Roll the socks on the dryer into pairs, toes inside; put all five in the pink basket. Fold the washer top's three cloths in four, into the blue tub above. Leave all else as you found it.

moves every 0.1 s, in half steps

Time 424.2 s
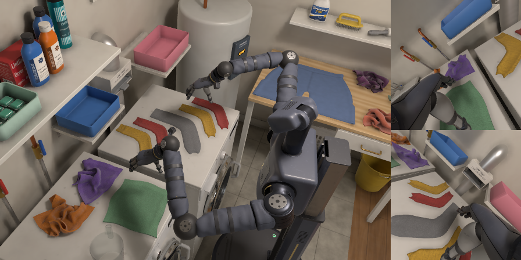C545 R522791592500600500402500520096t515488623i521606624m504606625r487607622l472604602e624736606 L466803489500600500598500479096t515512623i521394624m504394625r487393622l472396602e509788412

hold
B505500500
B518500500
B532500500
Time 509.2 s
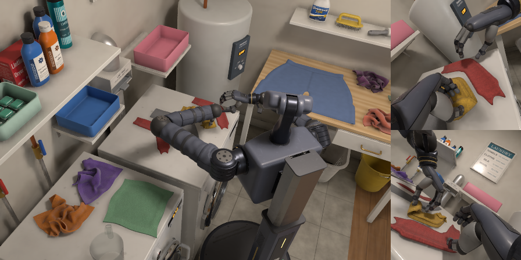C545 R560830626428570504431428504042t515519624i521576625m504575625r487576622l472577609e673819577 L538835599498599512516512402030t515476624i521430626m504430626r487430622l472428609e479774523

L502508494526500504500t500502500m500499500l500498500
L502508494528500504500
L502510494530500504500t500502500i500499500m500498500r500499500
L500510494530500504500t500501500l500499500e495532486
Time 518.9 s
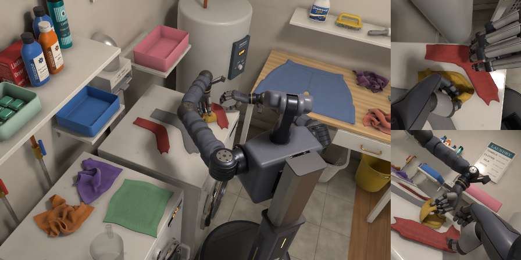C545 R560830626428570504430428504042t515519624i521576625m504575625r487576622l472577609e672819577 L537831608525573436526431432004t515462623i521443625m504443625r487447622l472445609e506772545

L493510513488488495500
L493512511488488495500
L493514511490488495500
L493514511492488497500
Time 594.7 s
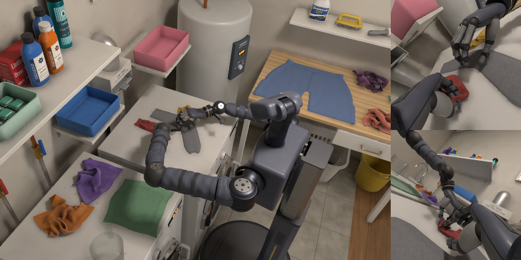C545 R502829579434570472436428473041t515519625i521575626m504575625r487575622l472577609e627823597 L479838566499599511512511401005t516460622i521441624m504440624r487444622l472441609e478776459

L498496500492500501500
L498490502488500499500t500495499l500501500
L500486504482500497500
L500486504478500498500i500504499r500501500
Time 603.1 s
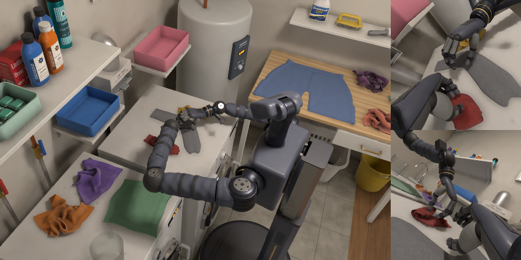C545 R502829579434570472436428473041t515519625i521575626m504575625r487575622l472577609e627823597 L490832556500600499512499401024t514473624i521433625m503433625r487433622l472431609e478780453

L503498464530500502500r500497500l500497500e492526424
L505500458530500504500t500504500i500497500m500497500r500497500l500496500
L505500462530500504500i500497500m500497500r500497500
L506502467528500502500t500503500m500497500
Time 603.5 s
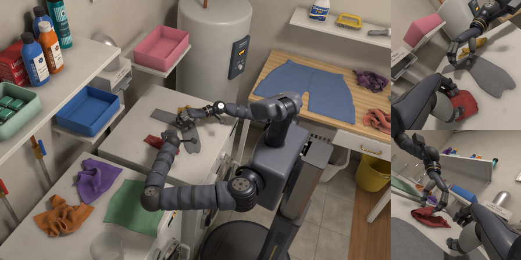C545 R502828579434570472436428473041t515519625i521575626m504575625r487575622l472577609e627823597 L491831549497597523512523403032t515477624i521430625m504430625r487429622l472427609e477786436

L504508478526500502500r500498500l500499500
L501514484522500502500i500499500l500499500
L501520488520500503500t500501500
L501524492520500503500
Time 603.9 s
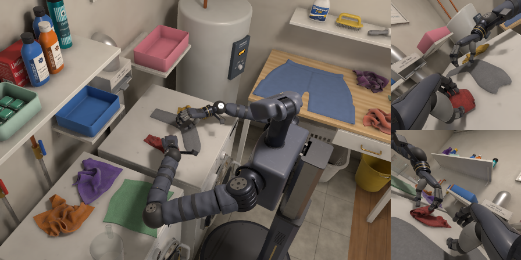C545 R502828579434570472436428473041t515519625i521575626m504575625r487575622l472577609e627823597 L491834545495592540511540409035t515478624i521428625m504428625r487427622l472426609e480796425

L502524494516500501500
L500518494510500501500
L500510496
L500502500502500500500
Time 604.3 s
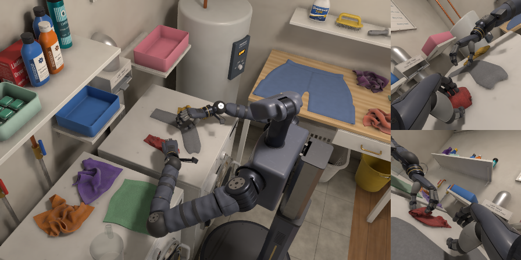C545 R502828579434570472436428473041t515519625i521575626m504575625r487575622l472577609e627823597 L491837544494588548511548413036t515479624i521428625m504428625r487427622l472426609e483802421

hold
hold
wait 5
L500502500t500499500r500504500l500503500
L500504502502500500500t500495500i500502500m500501500r500506500l500506500
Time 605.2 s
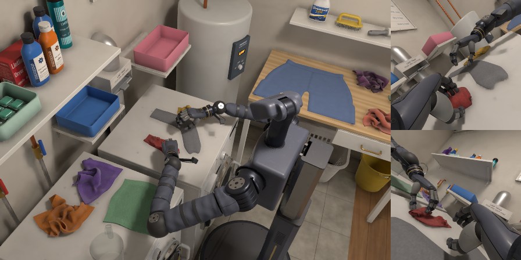C545 R502828579434570472436428473041t515519625i521575626m504575625r487575622l472577609e627823597 L491838545494587548511549413035t515478624i521428625m504428625r487429622l472427609e484803421

L500504502t501490498i500505499m500503499
L500504502504500502500t501489498i500506499m500504499
L500502502506500502500t501491498i500506499m500504499r500503500l500502500
L500502502506500500500t500494499
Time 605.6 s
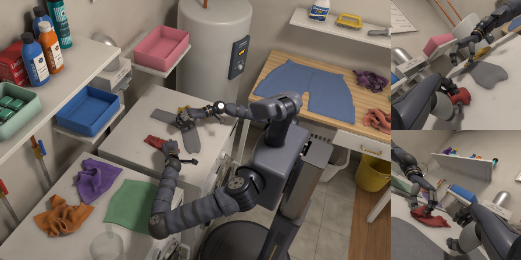C545 R502829579434570472436428473041t515519625i521575626m504575625r487575622l472577609e627823597 L491838545494586551510552415018t516467622i521434624m504432624r487434622l472432610e485805421

L498500502506500502500t500496499i500503500m500503500r500503500l500503500
L500500502508500501500t500497499i500502500r500503500
L500502502508500501500t500497500i500503500m500503500l501503500
L500502500506500502500t500497500r500503500
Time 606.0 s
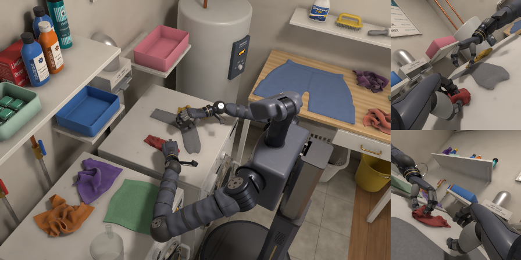C545 R502828579434570472436428473041t515519625i521575626m504575625r487575622l472577609e627823597 L491839546493583556510556418013t516464622i521437624m504434624r487437622l472435610e487808420

L500500500504500500500i500503500m500503500l500502500
Lt500496499i500503499m500503500r500503499l500502500
L500498502498500500500i500503499l500502500
L500498502494500498500t500496499i500503499m500503499r500502500l500502500
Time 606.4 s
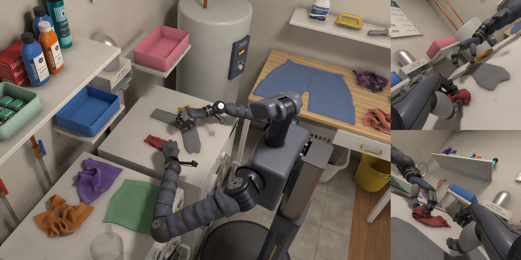C545 R502828579434570472436428473041t515519625i521575626m504575625r487575622l472577609e627823597 L491838546493583556510556418010t516463622i521439624m504437625r487439621l472437610e487809419

L500496504490500499500
L500494504484500499500r500502500l500501500
L500492506478500498500t500496499i500503500m500502500l500501500
L499490508476500496500
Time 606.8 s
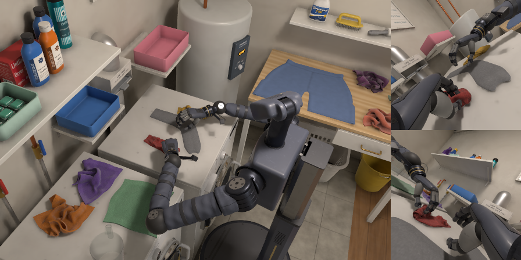C545 R502828579434570472436428473041t515519625i521575626m504575625r487575622l472577609e627823597 L491837547494590544511544411009t516462622i521439625m504438624r487441622l472439609e483802424

L499490510472500496500l500501500e471434544
L499490512468500496500t500495499i500504499m500502500r500502500l500501500
L497488512466500497500l500501500
L499488512466500497500l500501500
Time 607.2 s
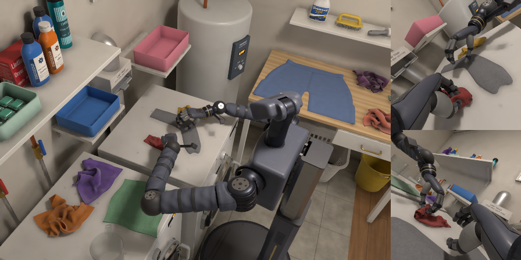C545 R502829579434570472436428473041t515519625i521575626m504575625r487575622l472577609e627823597 L491835548497598521512521403008t516462623i521440625m504439625r487442622l472440609e477787435

L499490510468500496500t500494498i499504499m500503499l500502500
L499490510470500496500r501501500
L501492508474500498500
L500494506480500497500i500504499
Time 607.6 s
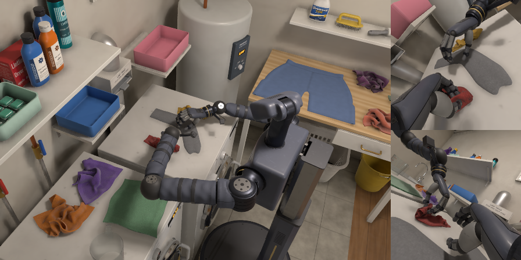C545 R502829579434570472436428473041t515519625i521575626m504575625r487575622l472577609e627823597 L491834550500600499512499401007t516462623i521440625m504440625r488443622l472442609e476779446

L500496504r500501500
L500498502498500500500
hold
Lt500493498i500504499
L500498500
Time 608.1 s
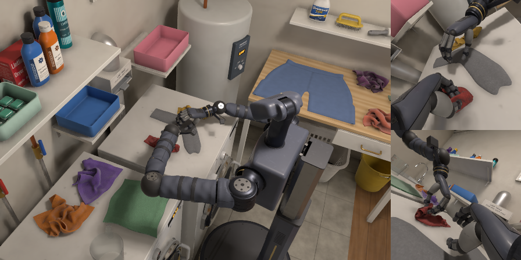C545 R502828579434570472436428473041t515519625i521575626m504575625r487575622l472577609e627823597 L491833550500600497512497401007t516462623i521440625m504440625r488444622l472442609e477777449

L498496502494494498500
L496494506490488499500i500505499l500501500
L495494512486484497500m500503500r500501500
L493492513482480495500e507474542
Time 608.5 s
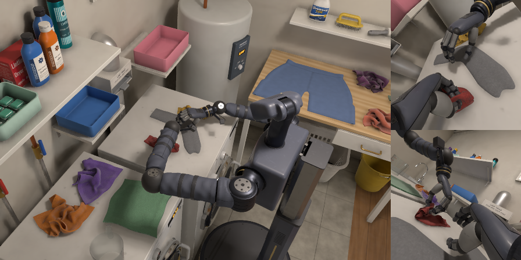C545 R502828579434570472436428473041t515519625i521575626m504575625r487575622l472577609e627823597 L490832551502599490520489403006t516462623i521441625m504440625r488444622l472443609e477775453

L491490515478478496500
L489492515477476494500t501492498i499505498m500503499r500501500l500501500
L489494515477474492500
L489496513479474492500r500501500
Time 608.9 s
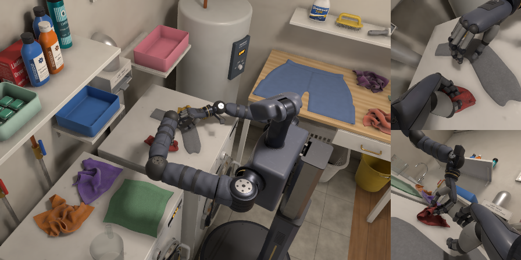C545 R502828579434570472436428473041t515519625i521575626m504575625r487575622l472577609e627823598 L488831554511596474536472411006t515462623i521441625m504441625r488445622l472443609e480771465

L489498511481474491500t501491497i500505499m500503499r500502499
L489500511481474491500
L487500509481474491500
L485500509483474489500i500506498r500501500l500501500
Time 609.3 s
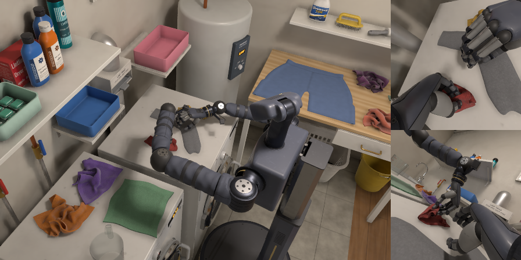C545 R502829579434570472436428473041t515519625i521575626m504575625r487575622l472577609e627823598 L486830555525590464550456426006t515462623i521441625m504441625r488446621l472444609e484770474

L485502509485472489500m500503499
L485502509485472489500
L484502507485474487500
L486502505487474487500
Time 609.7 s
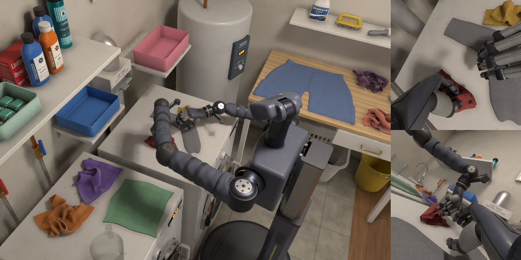C545 R502829579434570472436428473041t515519625i521575626m504575625r487575622l472577609e627823598 L483830557541582461559443443005t515462624i521442625m504442625r488446622l472445609e489772482

L484504505489474489500
L482506505491474489500
L484510505491476487500
L484514503491478489500
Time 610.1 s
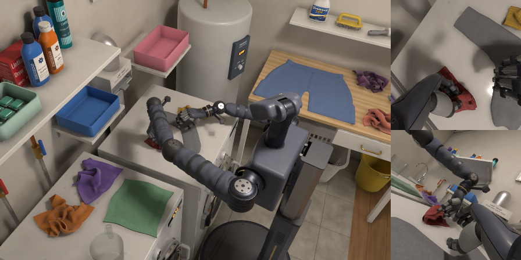C545 R502828579434570472436428473041t515519625i521575626m504575625r487575622l472577609e627823598 L480832559557574464563433460005t515462624i521442625m504442625r488446622l472445609e495774490

L488512503493482490500
L492508501497486492500
L496504500498492496500
hold
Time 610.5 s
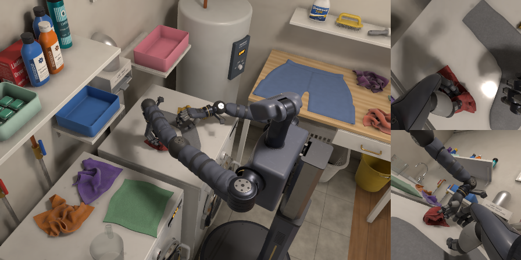C545 R502829579434570472436428473041t515519625i521575626m504575625r487575622l472577609e627823598 L478833559565569468562428470005t515462624i521442625m504442625r488446622l472445609e500776496

L500500500
hold
hold
R503500492502506498500 L498502500
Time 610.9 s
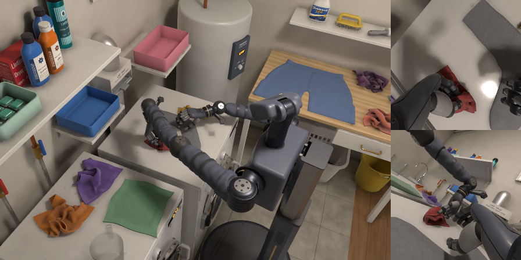C545 R502829579434570473435428474041t515519625i521575626m504575625r487575622l472577609e627823598 L478834559565569468562428470005t515462624i521442625m504442625r488446622l472445609e501776496

R507500483502512498500
R508498479502514498500 L498502502502500502500t501494498i499504499m500502499r500499500l500499500
R510498477502514498500 L496504500t500499500i500502500m500501500r500496500l500496500
R510498475500514498500e514492501 L496504500t500504501i500499500m500499500r500493500l500494500
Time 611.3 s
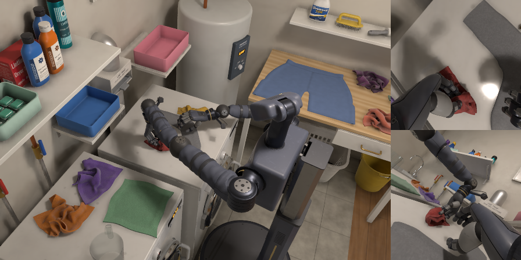C545 R504828575433571481432430480041t515519625i521575626m504575625r487575622l472577609e630816602 L477835559564570469563429469007t515464624i521442625m504441625r488444622l472442609e501777496

R508496469500516498500e509546463 L496504502i500498500m500498500l500494500
R508496467500520498500 L496504502500500502500t500503500
R508498469502526496500 L496502502502500506500t500502500
R504500470502528494500 L496502500505500508500t500501500l501499500
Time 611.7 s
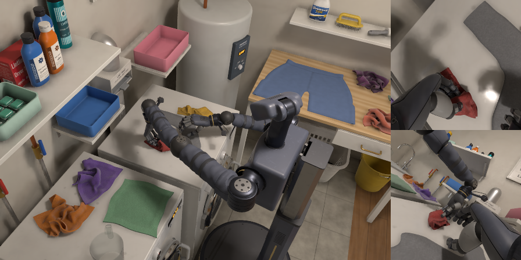C545 R506828568432573492428432492041t515519625i521575626m504575625r487575622l472577609e631832588 L477835560562572470565431468013t515468624i521440625m504439625r487439622l472438609e501777497

R498500470502530494500 L494500498505500512500t500499500
R492500469502532496500 L496500500507500516500t500499500
R488502471502534496500 L498500502509500519500
R484504469502532494500 L498500500512500521500
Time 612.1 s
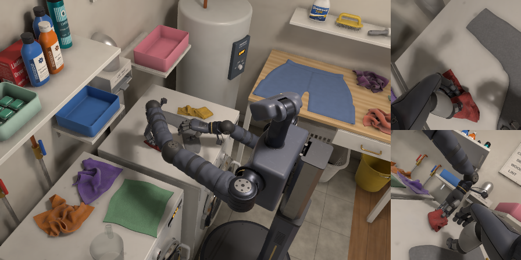C545 R504829562435576508425434510041t515519625i521575626m504575625r487575622l472577609e623849563 L476836561552581474573442464012t515467625i521439625m504439625r487439622l473437609e493776488

R480504469500532494500e444534392 L498500500511500519500
R478506470500534494500e447522408 L498500500511500519500
R478508472500534494500e452510421 L500498502509500519500t500501500i500499500m500499500r500499500l500499500
R478506474500532494500e455504431 L500498502509500519500
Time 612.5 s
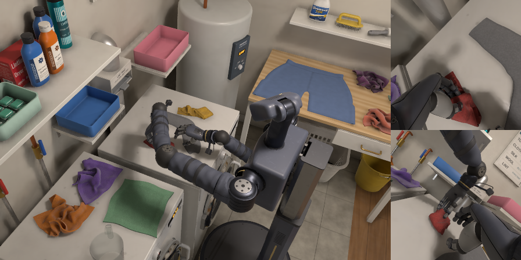C545 R500830556443579523427438530041t515519625i521575626m504575625r487575622l472577609e612854541 L475836561539590481581457460013t515468625i521439625m504439625r487439622l473437609e488774481

R478506474500532496500t500501500i500499500m500499500r500499500l500499500e456500441 L498500500509500519500t500502500i500498500m500498500r500498500l500498500
R476508474500530496500e456496453 L498500500509500517500t500501500i500499500
R478506478500526496500e459494467 L498500500507500512500
R485504485500522496500e466494478
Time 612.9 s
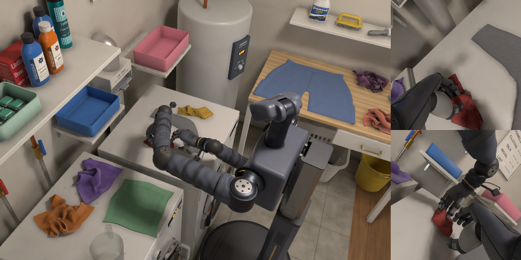C545 R495832551451580534434441545039t515520625i521574626m504574625r487575622l472577609e603853531 L474836561529595486585468458016t515469625i521438625m504437625r487437622l473435609e486772477

R491504491500514498500e477496486
R496502494500506500500e491498493
Re498498500
hold
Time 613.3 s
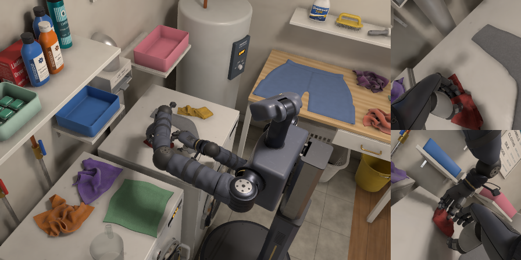C545 R495832550453581536436441549039t515520625i521574626m504574625r487575622l472577609e600853529 L474836561529595486585468458016t515469625i521438625m504437625r487437622l473435609e485772477

hold
R486508499504506506500t500499500i500501500m500501500r500501500l500501500e497500514
R472516496509510513500e490500527
R464518497511510515500e484498531
